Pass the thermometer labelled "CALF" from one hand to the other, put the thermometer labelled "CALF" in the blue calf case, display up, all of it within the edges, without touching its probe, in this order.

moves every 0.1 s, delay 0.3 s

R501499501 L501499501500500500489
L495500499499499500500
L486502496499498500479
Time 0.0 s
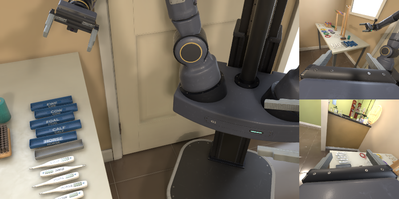C540 R445611441491522403408460499110e512553484 L556615364409520537534484593110e640560400

L473505492498497499500
L461507488497496498481
L453508488496494498500
L448509489496493498489
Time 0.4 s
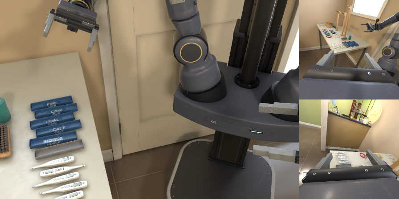C540 R445611441491522403408460499110e512552484 L552616363409520535533485593091e639561399

L446510492497493498500
L444511494497492498490
L445511497497492497500
L445511500497492497490
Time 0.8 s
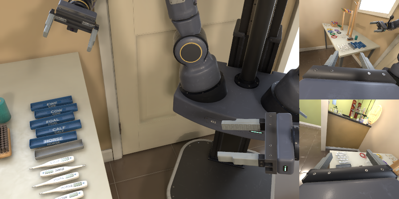C540 R445611441491522403408460499110e512552484 L532620358407525527525489596068e630563394

L445513503498492497500
L446514507498492497490
L447515511498492496500e462508504
L449516514499491495489
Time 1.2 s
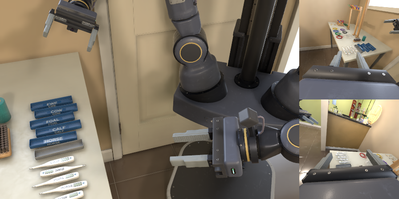C540 R444611441491522403408460499110e512552484 L508625357406529516515492599047e617567390

L451518517499491495500
L453520520499491495500
L456523524499491494500
L459524528499492494500
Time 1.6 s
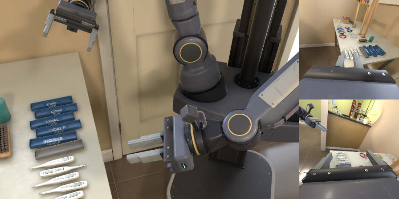C540 R444611441491522403408460499110e512552484 L486632362407535505503493600026e602571391

L462527532500492493500e462514519
L466528534500491492500e462514523
L470530536499491491500e462513528
L475531537499492491500e465514529
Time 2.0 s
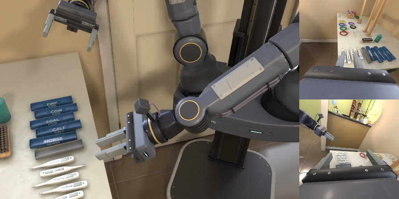C540 R444611441491522403408460499110e512552484 L468642372410543495491494599026e587576395

L480531538499492491500e469516527
L487528534499493492500e476515522
L492522528499495494500e481513518
L496515519499497496500
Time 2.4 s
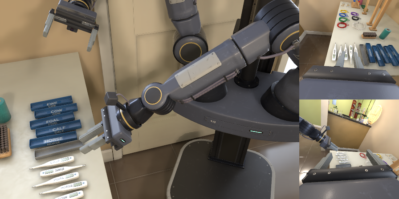C540 R444611441491522403408460499110e512552484 L455655387418554484479496598026e571582406

L499509511500498497500
L500503505
hold
hold
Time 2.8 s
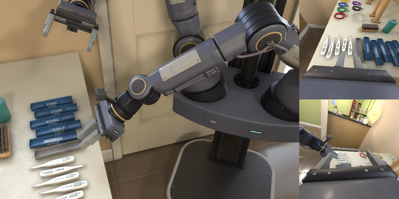C540 R444611441491522403408460499110e512552484 L452664398424561478472500596026e564587413

L502499501
hold
L500500500
L495505499
L489512498
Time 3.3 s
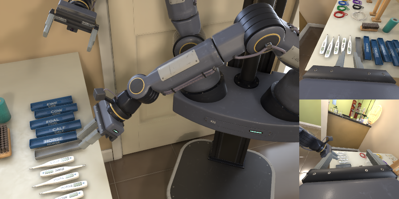C540 R444611441491522403408460499110e512552484 L452665398424561478471500596026e563587414

L483520496499500500500
L480523495
L483523496
L488519497500501501500
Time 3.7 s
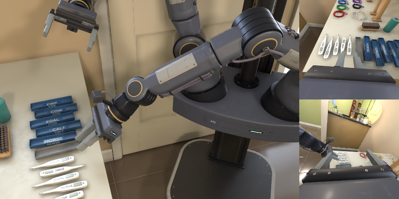C540 R444611441491522403408460499110e512552484 L449667398424561478471500596026e561591413

L494514499
L498510499
L500505500
hold
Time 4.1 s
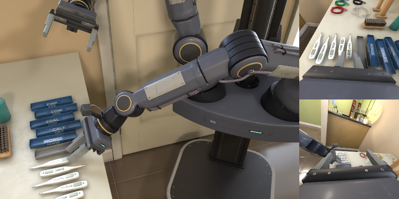C540 R444611441491522403408460499110e512552484 L442677396424561478472500596026e556603410

hold
L501499501500500500492
hold
L501499501500500500492
hold
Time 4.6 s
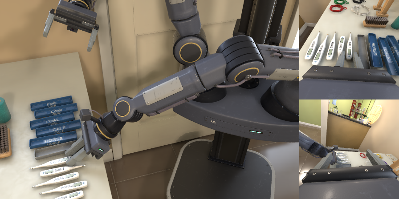C540 R444611441491522403408460499110e512552484 L441680395424561478472500596026e555606411

L501499500500499500492
hold
L501499500500500500492
hold
